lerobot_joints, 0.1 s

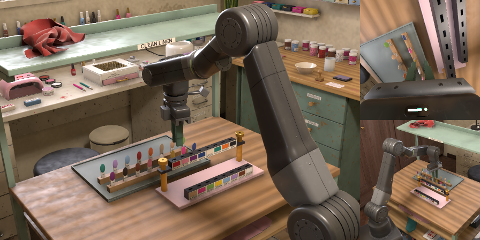R joints -21 39 70 0 71 109, 604 134 112, 0 0 -100, -100 -2 0, 19. Torso joints 406. Base. Camera -573 523 706, 87 -29 -39, -33 -94 -3
{"j1.pos": -20.6, "j2.pos": 38.9, "j3.pos": 70.4, "j4.pos": -0.3, "j5.pos": 70.6, "j6.pos": 109.3, "grip.pos": 17, "t1.pos": 405.8, "forward.pos": 0.0, "left.pos": 0.0, "turn_left.pos": 0.0}

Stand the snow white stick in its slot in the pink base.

{"j1.pos": -23.2, "j2.pos": 40.6, "j3.pos": 68.6, "j4.pos": -0.1, "j5.pos": 70.6, "j6.pos": 103.4, "grip.pos": 17, "t1.pos": 405.8, "forward.pos": -0.1, "left.pos": 0.0, "turn_left.pos": 0.0}
